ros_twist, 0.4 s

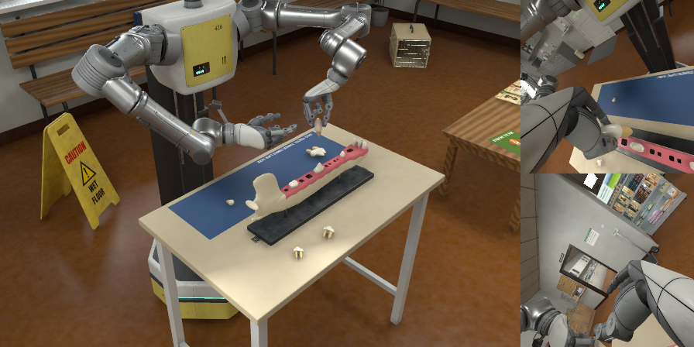R 600 -110 367, 12 99 6, 99 -11 -8, 39, tips 12 13 134, 16 88 136, 6 47 80, -11 43 72. L 585 58 290, 19 -5 -98, 72 69 10, 9, tips 16 -33 134, 17 -67 135, 7 -48 67, -11 -47 60. Base. Camera 1480 -1031 1064, -60 56 -57, 69 72 -1

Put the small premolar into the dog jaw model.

right_twist: {linear: {x: 0.138, y: -0.079, z: -0.100}, angular: {x: -1.05, y: -0.35, z: 0.71}}
right_gripper: {position: 0.039}
right_thumb: {thumb_x: 0.000, thumb_y: 0.000, thumb_z: 0.000}
right_index: {index_x: 0.000, index_y: 0.000, index_z: 0.000}
right_middle: {middle_x: 0.000, middle_y: 0.000, middle_z: 0.000}
right_ring: {ring_x: 0.000, ring_y: 0.000, ring_z: 0.000}
left_twist: {linear: {x: 0.014, y: 0.126, z: -0.047}, angular: {x: -0.25, y: -0.01, z: -0.48}}
left_gripper: {position: 0.000}
left_thumb: {thumb_x: 0.000, thumb_y: 0.000, thumb_z: 0.000}
left_index: {index_x: 0.000, index_y: 0.000, index_z: 0.000}
left_middle: {middle_x: 0.000, middle_y: 0.000, middle_z: 0.000}
left_ring: {ring_x: 0.000, ring_y: 0.000, ring_z: 0.000}
cmd_vel: {linear: {x: 0.000, y: 0.000}, angular: {z: 0.000}}
